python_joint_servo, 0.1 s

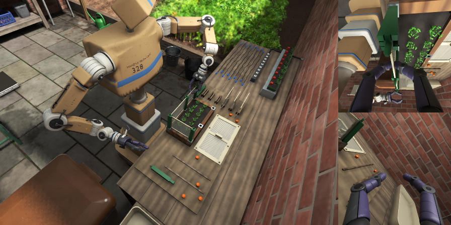R joints -21 62 -49 113 55 10 80, 363 -343 235, 97 25 0, 16 -60 78, 38, tips 0 -28 146, 0 27 147. L joints 91 52 -109 110 -49 13 -32, 340 204 202, -6 -50 -87, 100 -3 -5, 0, tips 0 5 145, 0 -9 146. Torso joints 647. Base. Camera 675 -620 1073, -33 52 -79, 82 58 4
right.servo_j([-0.364, 1.080, -0.853, 1.976, 0.952, 0.178, 1.388])
right.gripper.move(0.038)
right.move_thumb(0.000, -0.028, 0.146)
right.move_index(0.000, 0.027, 0.147)
left.servo_j([1.585, 0.914, -1.902, 1.924, -0.857, 0.230, -0.565])
left.gripper.move(0.000)
left.move_thumb(0.000, 0.005, 0.145)
left.move_index(0.000, -0.009, 0.146)
torso.move(0.647)
base.move(0.000, 0.000, 0.000)

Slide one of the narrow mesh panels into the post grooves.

left.servo_j([1.583, 0.912, -1.901, 1.924, -0.857, 0.228, -0.564])
left.gripper.move(0.003)
left.move_thumb(0.000, 0.009, 0.145)
left.move_index(0.000, -0.014, 0.146)
